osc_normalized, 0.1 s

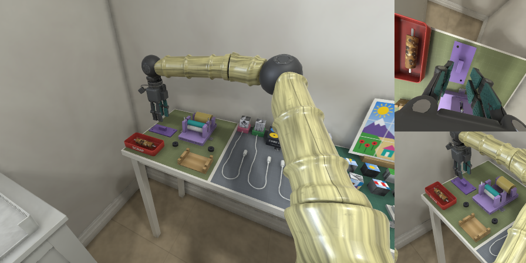R 876 -190 95, 2 -4 -100, 64 -77 4, 40. Base. Head -25 34. Camera 131 -37 497, 75 -35 -56, -42 -91 0

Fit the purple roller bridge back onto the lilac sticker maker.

[0.001, 0.003, -0.063, 0.015, 0.017, 0.000, 0.29, 0.000, 0.000, 0.000, 0.000, 0.000]
